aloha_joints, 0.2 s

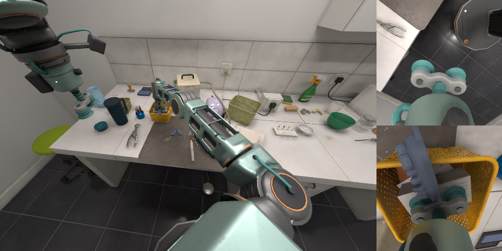R joints 99 7 8 28 17 -59 9, 784 -325 64, 20 0 -98, 50 86 10, 0. L joints 156 -4 54 77 61 -75 59, 460 -11 417, -1 -7 -100, -92 38 -2, 40. Torso joints 561. Camera 114 -50 605, 56 -44 -71, -62 -79 0
[2.731, -0.074, 0.940, 1.343, 1.060, -1.306, 1.030, 1.00, 1.732, 0.119, 0.148, 0.483, 0.292, -1.033, 0.157, 0.00, 0.561]

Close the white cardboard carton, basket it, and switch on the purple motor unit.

[2.731, -0.074, 0.940, 1.343, 1.060, -1.306, 1.030, 1.00, 1.714, 0.116, 0.142, 0.442, 0.285, -1.066, 0.169, 1.00, 0.561]
